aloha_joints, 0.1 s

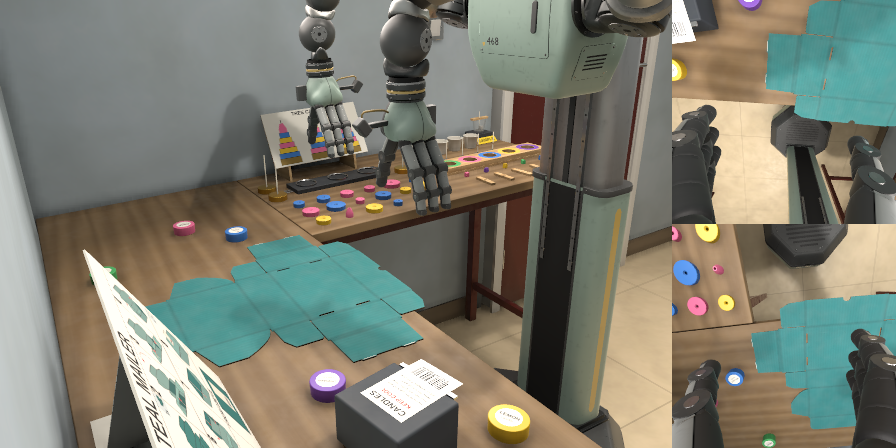R joints 115 43 -117 117 -72 13 73, 472 -208 249, -1 3 -100, 2 100 3, 126, tips 0 -75 145, 23 74 147, 0 74 147, -23 74 147. L joints 114 34 -117 104 -73 16 -112, 527 190 259, 0 0 -100, 0 -100 0, 126, tips 0 76 145, 23 -74 147, 0 -74 147, -23 -74 147. Torso joints 832. Base. Camera 1042 947 566, -42 -83 -37, -88 47 -5
[1.995, 0.601, -2.040, 1.821, -1.273, 0.280, -1.961, 1.00, 0.000, 0.076, 0.145, 0.023, -0.074, 0.147, 0.000, -0.074, 0.147, -0.023, -0.074, 0.147, 2.009, 0.751, -2.037, 2.040, -1.261, 0.229, 1.271, 1.00, 0.000, -0.075, 0.145, 0.023, 0.074, 0.147, 0.000, 0.074, 0.147, -0.023, 0.074, 0.147, 0.832, 0.000, 0.000, 0.000]

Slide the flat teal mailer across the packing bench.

[1.996, 0.601, -2.040, 1.821, -1.273, 0.281, -1.961, 1.00, 0.000, 0.076, 0.145, 0.023, -0.074, 0.147, 0.000, -0.074, 0.147, -0.023, -0.074, 0.147, 2.034, 0.734, -2.062, 2.040, -1.262, 0.228, 1.280, 1.00, 0.000, -0.075, 0.145, 0.023, 0.074, 0.147, 0.000, 0.074, 0.147, -0.023, 0.074, 0.147, 0.832, 0.000, 0.000, 0.000]
